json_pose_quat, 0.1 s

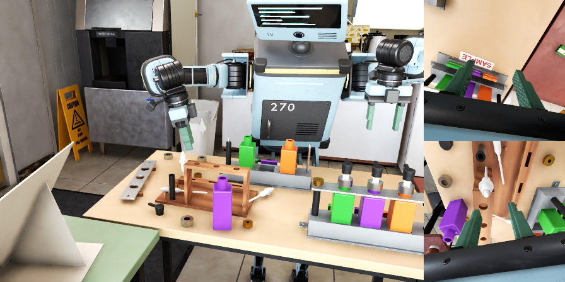R 543 -359 193, -3 23 -97, -100 -8 1, 42. L 500 200 251, 0 0 -100, 2 100 0, 62. Base. Camera 1571 -187 576, -94 -9 -34, -10 99 0
{"right": {"position": [0.543, -0.359, 0.193], "rotation": [0.077, -0.730, 0.673, 0.091], "gripper": 0.042}, "left": {"position": [0.500, 0.200, 0.251], "rotation": [0.001, 0.008, 1.000, 0.001], "gripper": 0.062}, "base": [0.000, 0.000, 0.000]}

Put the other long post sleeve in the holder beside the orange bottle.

{"right": {"position": [0.552, -0.401, 0.171], "rotation": [0.091, -0.735, 0.665, 0.102]}}
